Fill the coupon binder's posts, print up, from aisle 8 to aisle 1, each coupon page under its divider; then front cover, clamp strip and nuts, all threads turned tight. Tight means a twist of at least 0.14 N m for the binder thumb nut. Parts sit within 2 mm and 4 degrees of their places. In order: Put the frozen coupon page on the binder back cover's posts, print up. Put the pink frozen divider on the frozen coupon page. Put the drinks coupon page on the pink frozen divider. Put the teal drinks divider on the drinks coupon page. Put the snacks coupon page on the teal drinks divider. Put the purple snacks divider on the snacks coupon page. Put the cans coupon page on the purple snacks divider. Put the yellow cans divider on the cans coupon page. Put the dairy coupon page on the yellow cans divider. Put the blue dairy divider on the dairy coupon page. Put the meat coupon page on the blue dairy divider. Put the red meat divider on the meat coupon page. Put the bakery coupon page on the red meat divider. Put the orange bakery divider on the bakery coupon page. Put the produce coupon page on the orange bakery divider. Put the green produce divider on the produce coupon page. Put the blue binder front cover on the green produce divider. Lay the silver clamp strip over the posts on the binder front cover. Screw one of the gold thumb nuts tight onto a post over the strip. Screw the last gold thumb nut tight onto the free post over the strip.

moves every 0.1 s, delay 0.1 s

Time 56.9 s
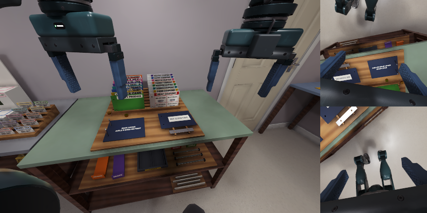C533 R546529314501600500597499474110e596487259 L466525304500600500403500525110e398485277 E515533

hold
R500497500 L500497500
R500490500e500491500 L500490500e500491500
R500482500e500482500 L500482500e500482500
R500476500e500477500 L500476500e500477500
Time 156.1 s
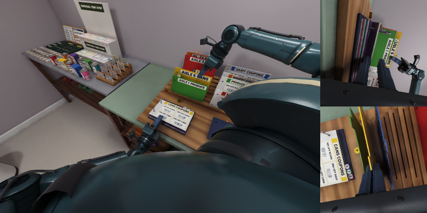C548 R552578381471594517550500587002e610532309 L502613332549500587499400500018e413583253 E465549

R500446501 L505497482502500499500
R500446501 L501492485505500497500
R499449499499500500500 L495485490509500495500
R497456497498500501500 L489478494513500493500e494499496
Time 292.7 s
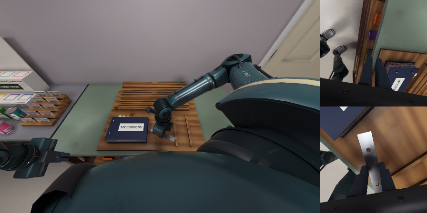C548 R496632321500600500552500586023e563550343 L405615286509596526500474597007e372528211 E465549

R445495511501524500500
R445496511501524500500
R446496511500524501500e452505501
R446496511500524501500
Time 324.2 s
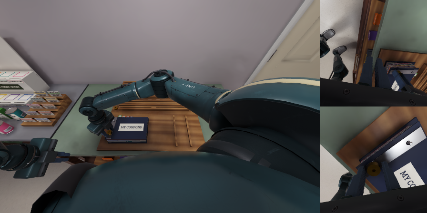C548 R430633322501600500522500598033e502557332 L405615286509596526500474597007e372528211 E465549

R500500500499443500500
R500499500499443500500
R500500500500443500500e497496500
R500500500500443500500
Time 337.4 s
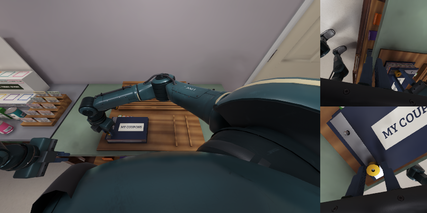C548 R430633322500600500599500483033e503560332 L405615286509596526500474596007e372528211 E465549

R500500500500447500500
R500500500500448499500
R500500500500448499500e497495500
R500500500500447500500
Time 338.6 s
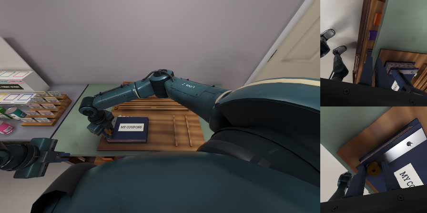C548 R430633322500600500539500592026e502557332 L405615286509596526500474597007e372528211 E465549

R501500500500512500500
R500500500500520500500
R500500500500525500500
R500500500500525500500
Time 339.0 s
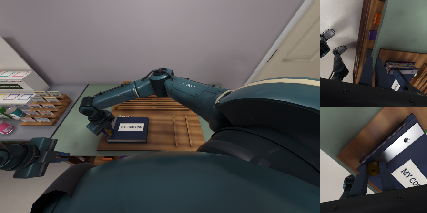C548 R430633322500600500557500582023e502558332 L405615286509596526500474596007e372528211 E465549

R500500500500525500500
R500500500500525500500
R500500500500525500500e500500500
R500500500500524500500
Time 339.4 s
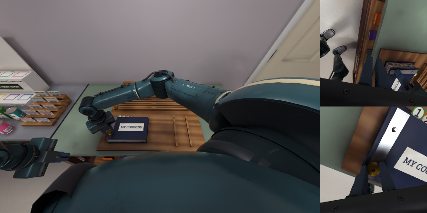C548 R430633322500600500583500556023e503559332 L405615286509596526500474596007e372528211 E465549

R500500500500519500500
R500500500500491500500
hold
hold
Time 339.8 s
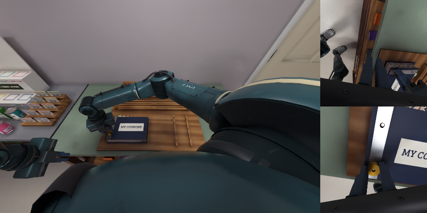C548 R430633322500600500586500551023e503559332 L405615286509596526500474596007e372528211 E465549

hold
hold
R500500500500509500500
R500500500500517500500
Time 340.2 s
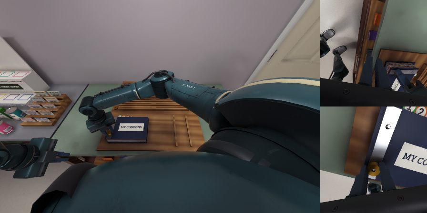C548 R430633322500600500588500548023e503559332 L405615286509596526500474596007e372528211 E465549

R500500500500514500500
hold
hold
R500500500500501500517
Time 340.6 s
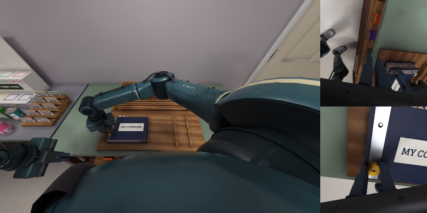C548 R430633322500600500593500537023e503560332 L405615286509596526500474596007e372528211 E465549

hold
hold
hold
hold
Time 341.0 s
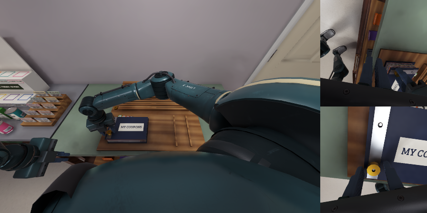C548 R430633322500600500593500536040e503560332 L405615286509596526500474596007e372528211 E465549

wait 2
R500498500
R500494500500499500500
R499487502500496500500
R499482506500492500500
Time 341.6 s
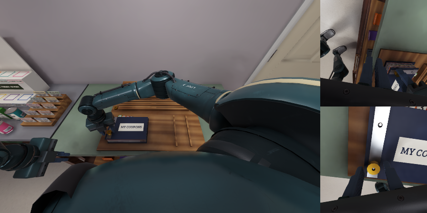C548 R430630322500600500592500538040e503558332 L405615286509596526500474596007e372528211 E465549

R498482514500482500500
R496484521500472500500e500485504
R495486526500464500500
R494487529500461500500
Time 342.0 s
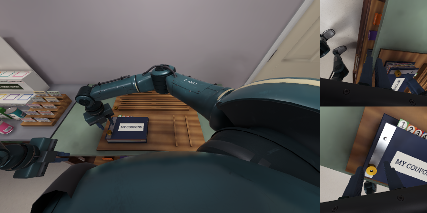C548 R429623330500600500572500569040e503553334 L405615286509596526500474596007e372528211 E465549

R494489530500459500500
R495490529500459500500
R496492527500462500500
R496494524500466500500
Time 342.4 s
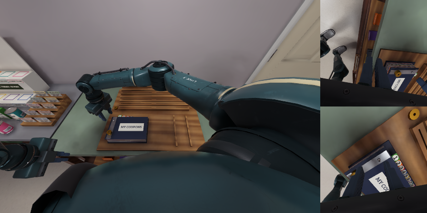C548 R427619343500600500523500597040e500550333 L405615286509596526500474596007e372528211 E465549

R496499517500477500500
R498503510501487500500
R499503503501494500500
R500501501
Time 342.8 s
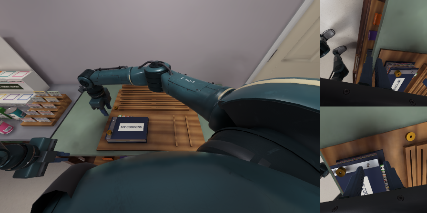C548 R426619347500600500499500600040e498551331 L405615286509596526500474596007e372528211 E465549

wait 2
R501500500
R504500501500501500500 B501501502
R507500503e507495506 B501501505
R509500503500502500500e510497507 B502502508
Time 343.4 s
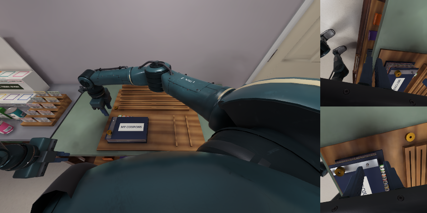C548 R427619348500600500500500600040e499550333 L405615286509596526500474596007e372528210 E465549

R512500504e513500508 B503503510
R515501505499502500500e516501509 B504504511
R518501507499503500500e519500511 B504504514
R520500507500504500500e521498512 B504505516
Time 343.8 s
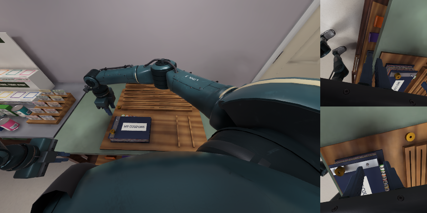C548 R432620350500600500503500600040e505550337 L405615286509596526500474596007e372528210 E465549

R523499507500504500500 B505505518
R525500507500504500500 B506506519
R527501507500504500500 B506506521
R528501507500504500500 B506507522
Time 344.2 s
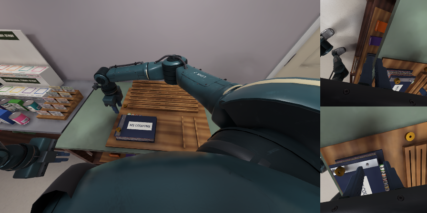C548 R442620353500600500509500600040e516549342 L405615286509596526500474596007e372528209 E465549

R529500507500504500500 B506507523
R531500507500505499500 B507507523
R532500506499505499500 B507507524
R532500506499505500500e530495506 B507507524
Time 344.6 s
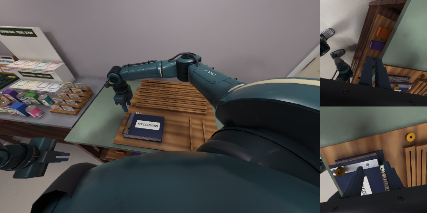C548 R457620356500600500516500599040e530549345 L405615286509596526500474596007e372528210 E465549

R532500506500505500500 B507507524
R531499505500504500500 B507507524
R530500504500504500500 B506507523
R529500503500505500500 B506507522
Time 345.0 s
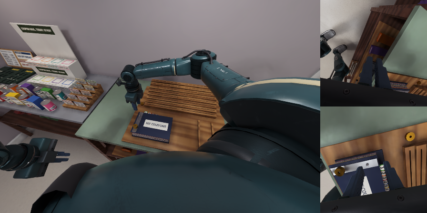C548 R468620358500600500522500598040e542548347 L405615286509596526500474596007e372528209 E465549

R528500502500505500500 B506506521
R526500502500504500500 B506506520
R524501502499503500500 B505505519
R522500502499503500500 B505505516
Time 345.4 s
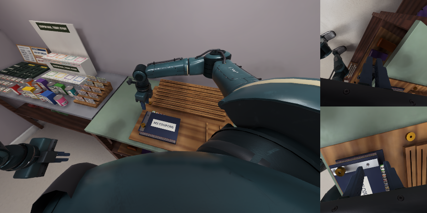C548 R480620359500600501528500596040e553547346 L405615286509596526500474596007e372528210 E465549

R520500501500503499500 B504504514
R517500501500503499500 B504504513
R513501500 B503503511
R510500500500501500500 B502502508
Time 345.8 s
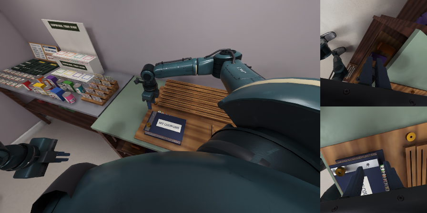C548 R488620360500600500532500595040e560547345 L405615286509596526500474596007e372528211 E465549

R507500500500501500500 B501502505
R505500500 B501501503
hold
hold
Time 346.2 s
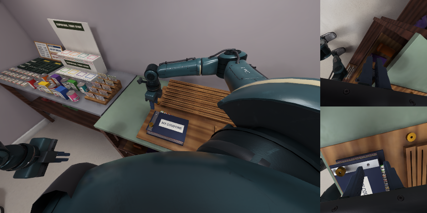C548 R490620360500600500533500594040e562546344 L405615286509596526500474596007e372528211 E465549

hold
hold
hold
R500497502
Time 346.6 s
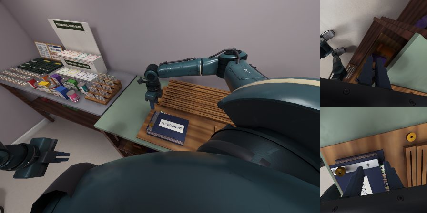C548 R490620360500600500533500594040e562546344 L405615286509596526500474596007e372528211 E465549

R501495505
R503498514
R504505524
R505514534
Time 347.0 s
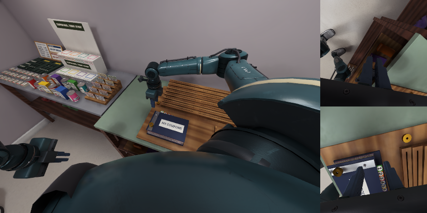C548 R491619366500600500533500594040e562546344 L405615286509596526500474596007e372528211 E465549

R506520540
R507522543
R507522542501501501500
R506523536
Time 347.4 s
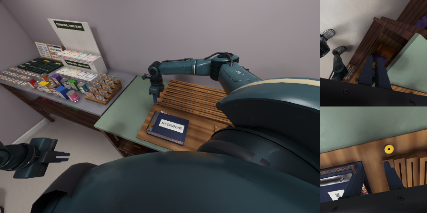C548 R494628383500600500534500594040e556551345 L405615286509596526500474596007e372528211 E465549

R504523528
R502519517
R501514507
R500507502
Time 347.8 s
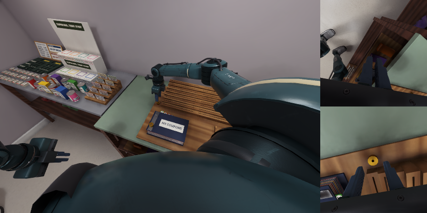C548 R496637391500600500534500594040e550555345 L405615286509596526500474596007e372528211 E465549

hold
hold
hold
R501504499
R501508498
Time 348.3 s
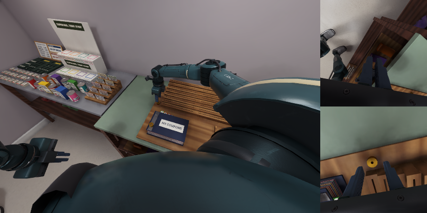C548 R496638391500600500534500594040e549556344 L405615286509596526500474596007e372528211 E465549

R500515497
R500520498
R500519499e492506499
R500515499
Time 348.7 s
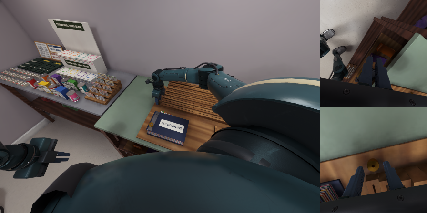C548 R496645390500600500534500594040e547559344 L405615286509596526500474597007e372528211 E465549

R499509500
R500506500
hold
R500501500
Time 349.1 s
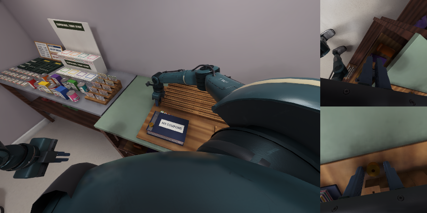C548 R496648390500600500534500594040e546560343 L405615286509596526500474596007e372528211 E465549

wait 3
R500503500
R500504500
R500500500
hold
hold
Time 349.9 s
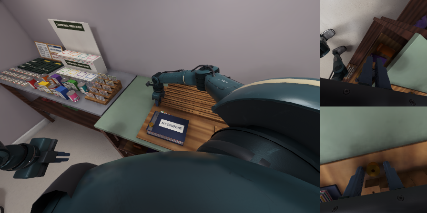C548 R496648390500600500534500594040e546560343 L405615286509596526500474596007e372528211 E465549

hold
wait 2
R500500500500500500475
hold
hold
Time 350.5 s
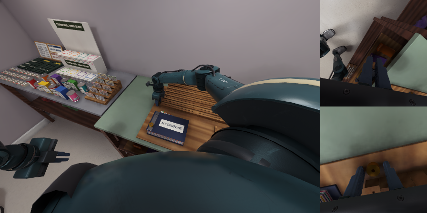C548 R496648390500600500534500594030e546560343 L405615286509596526500474596007e372528211 E465549

hold
hold
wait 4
R500499500
R500497500
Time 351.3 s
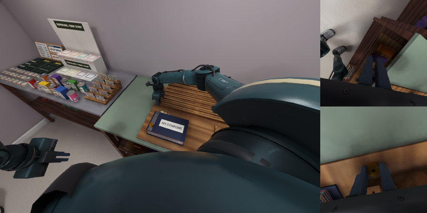C548 R496648390500600500534500594023e546560343 L405615286509596526500474596007e372528211 E465549

R500490500
R500483500
R500475498500499500500
R500471495500496500500
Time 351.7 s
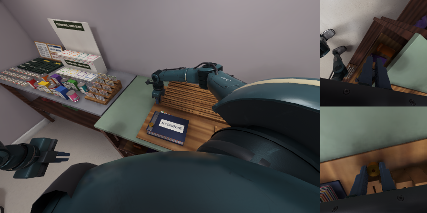C548 R496641389500600500533500594023e549557344 L405615286509596526500474596007e372528211 E465549

R499471485499488500500
R498474474499479500500
R497478463500470500500
R496482455500463499500e519487499
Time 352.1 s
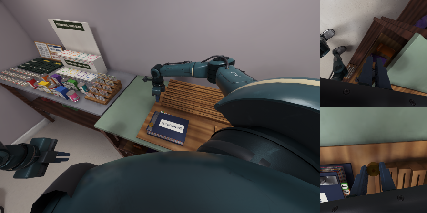C548 R495630380500600500505500600023e558551344 L405615286509596526500474597007e372528211 E465549

R496485452499460499500e515488499
R496487452499460500500e514492498
R497493457499464500500e510496498
R497498464499469500500e505498499
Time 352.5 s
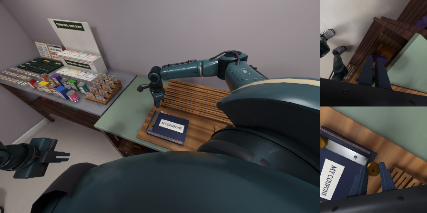C548 R493624358500600500446500584023e564547344 L405615286509596526500474596007e372528211 E465549

R497502477499481500500
R498504489500491500500
hold
R500502499
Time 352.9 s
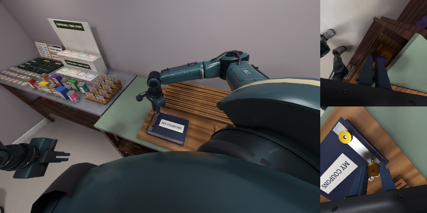C548 R493625354500600500435500576023e564547343 L405615286509596526500474597007e372528211 E465549

hold
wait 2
R501502501
R501503501
R501504500
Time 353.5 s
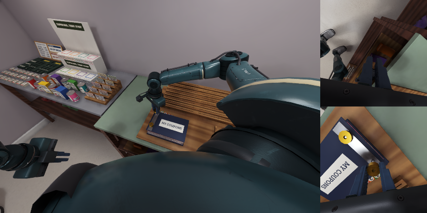C548 R493626354500600500436500577023e564548343 L405615286509596526500474596007e372528211 E465549

R501505499
R501506500
R500505500
R499505500
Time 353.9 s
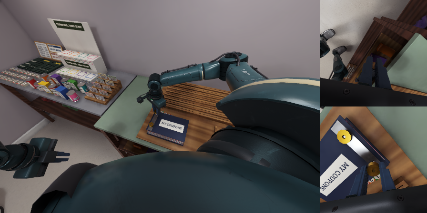C548 R493628354500600500436500577023e564549343 L405615286509596526500474596007e372528211 E465549

R500505500
R500505500
R500505500
R500505500
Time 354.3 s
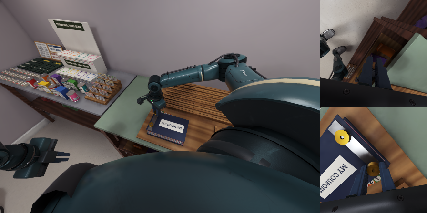C548 R493631354500600500436500577023e563550343 L405615286509596526500474596007e372528211 E465549

R500505500
R500505500
R500505501
R500505501
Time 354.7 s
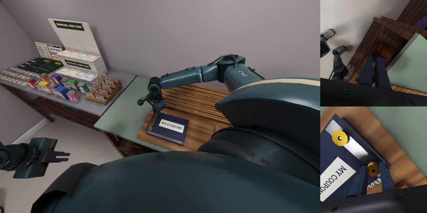C548 R493633354500600500436500577023e563551343 L405615286509596526500474596007e372528211 E465549

R500500500
hold
hold
hold
